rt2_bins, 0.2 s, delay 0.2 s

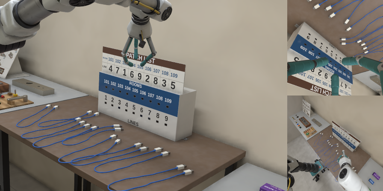R 483 -322 385, 42 42 -81, -42 88 24, 30, tips 0 -21 200, 19 11 199, -18 11 199. Base. Camera -512 -1253 646, 72 64 -28, 68 -73 7

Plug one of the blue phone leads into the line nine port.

0 147 130 122 127 90 132 211 128 128 128 128 128 128 128 128 128 128 128 128
